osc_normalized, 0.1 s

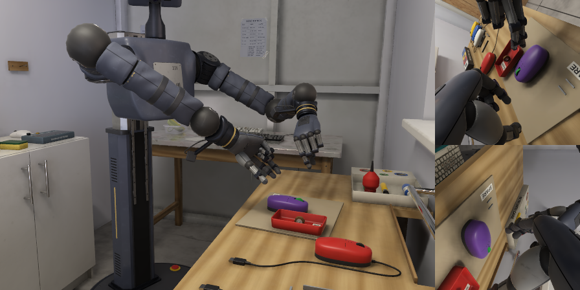R 582 -66 107, 73 21 -65, -31 95 -5, 90, tips 14 -6 124, 24 99 126, 6 99 126, -10 41 66, -22 40 59. L 607 107 118, 33 9 -94, -27 96 0, 19, tips 15 -23 124, 15 -71 126, 6 -44 75, -10 -40 66, -21 -39 59. Base. Camera 1113 -862 358, -66 73 -18, 74 67 1

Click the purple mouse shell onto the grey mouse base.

[-0.013, -0.051, 0.041, 0.000, 0.000, 0.000, -0.87, 0.000, 0.000, 0.000, 0.000, 0.000, 0.000, 0.000, 0.000, 0.000, 0.000, 0.000, 0.000, 0.000, 0.000, 0.000, 0.000, 0.000, 0.000, 0.000, 0.000, 0.000, 0.60, 0.000, 0.000, 0.000, 0.000, 0.000, 0.000, 0.000, 0.000, 0.000, 0.000, 0.000, 0.000, 0.000, 0.000, 0.000, 0.000, 0.000, 0.000]
